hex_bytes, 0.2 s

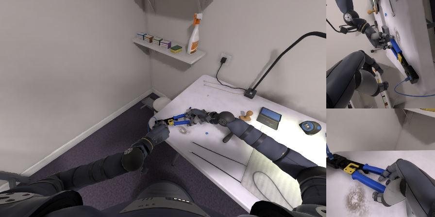R 148 563 377, -51 86 -4, -30 -13 94, 18, tips 14 24 125, 15 69 125, 7 44 74, -10 40 66, -22 39 59. L -19 478 292, -12 42 90, -99 5 -15, 11, tips 15 -28 125, 15 -65 126, 6 -43 74, -10 -40 66, -21 -39 60. Base. Head 2 50. Camera 1323, 0 76 65, 100 0 0

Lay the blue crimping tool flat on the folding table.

84881F76784B85B8BDF1880E8527E780D7B47E780A8097E18008037E280980E7E68A88188C97E381B7F7E31800800800800800800800800800800800800800800800800800800800800
